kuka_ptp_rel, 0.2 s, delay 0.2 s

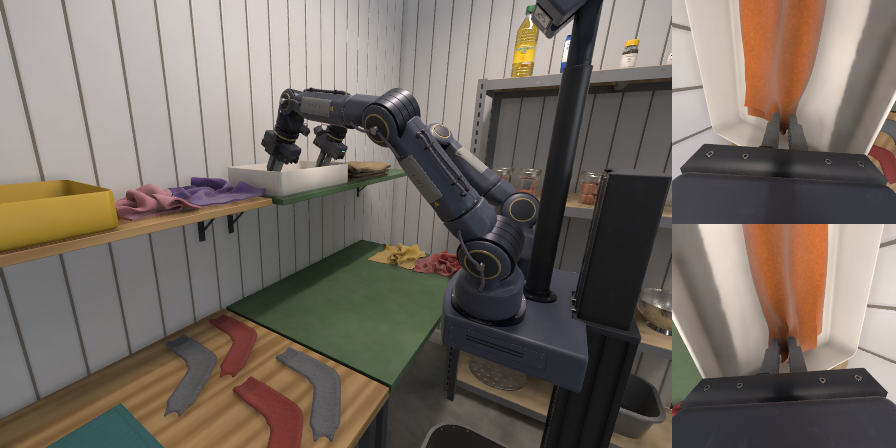R joints -19 56 39 34 -64 85 -56, 675 -4 468, 48 0 -88, 88 1 48, 12. L joints -3 36 13 50 -33 70 -79, 675 231 468, 48 0 -88, -88 0 -48, 11. Torso joints 590. Base. Camera -39 904 585, 56 -79 -27, -82 -58 1

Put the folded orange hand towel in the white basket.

R: PTP_REL {A1 0.14, A2 -0.15, A3 0.01, A4 0.28, A5 0.05, A6 -0.07, A7 0.07}
R: GRIP(7.1)
L: PTP_REL {A1 0.01, A2 0.16, A3 0.04, A4 -0.37, A5 0.12, A6 0.41, A7 -0.12}
L: GRIP(7.2)
